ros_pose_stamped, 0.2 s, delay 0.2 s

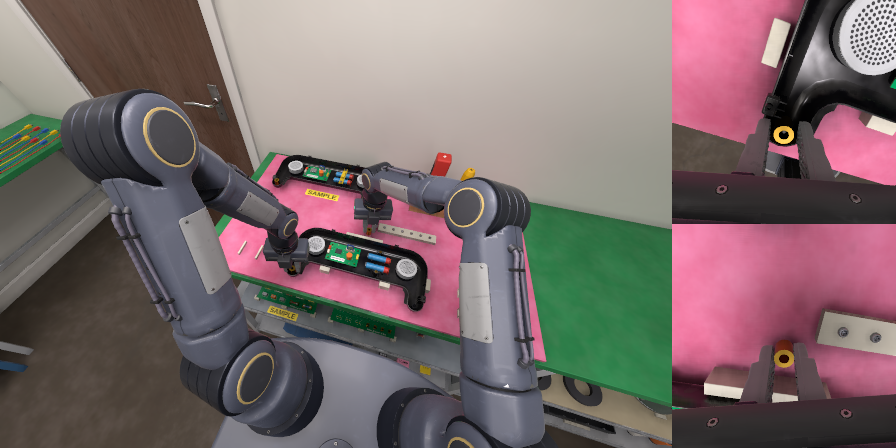R 553 59 39, -1 0 -100, 26 -97 0, 17. L 342 245 50, 0 0 -100, 25 -97 0, 24. Base. Camera 45 23 715, 58 17 -80, 29 -96 0
right_pose: {position: {x: 0.5526, y: 0.0590, z: 0.0388}, orientation: {x: -0.991, y: -0.131, z: 0.004, w: 0.000}}
right_gripper: {position: 0.0171}
left_pose: {position: {x: 0.3421, y: 0.2445, z: 0.0501}, orientation: {x: 0.992, y: 0.127, z: -0.001, w: 0.001}}
left_gripper: {position: 0.0242}
base: {forward: 0.0000, left: 0.0000, turn_left: 0.000}

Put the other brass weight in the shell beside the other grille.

right_pose: {position: {x: 0.5512, y: 0.0577, z: 0.0544}, orientation: {x: -0.991, y: -0.131, z: 0.003, w: 0.001}}
right_gripper: {position: 0.0134}
left_pose: {position: {x: 0.3422, y: 0.2447, z: 0.0700}, orientation: {x: 0.992, y: 0.123, z: -0.002, w: 0.001}}
left_gripper: {position: 0.0312}
